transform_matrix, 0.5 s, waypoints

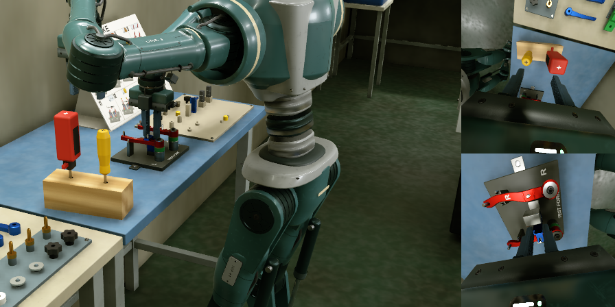R 370 26 70, 0 0 -100, -99 -16 0, 19. L 312 330 274, 0 0 -100, 99 17 0, 56. Base. Camera -663 1384 734, 46 -80 -39, -86 -52 4
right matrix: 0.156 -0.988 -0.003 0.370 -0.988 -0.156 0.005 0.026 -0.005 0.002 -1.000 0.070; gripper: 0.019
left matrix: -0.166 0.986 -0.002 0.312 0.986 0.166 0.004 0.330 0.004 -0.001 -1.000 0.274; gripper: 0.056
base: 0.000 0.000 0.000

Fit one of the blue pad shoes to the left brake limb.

right matrix: 0.156 -0.988 -0.003 0.370 -0.988 -0.156 0.004 0.026 -0.005 0.002 -1.000 0.070; gripper: 0.034
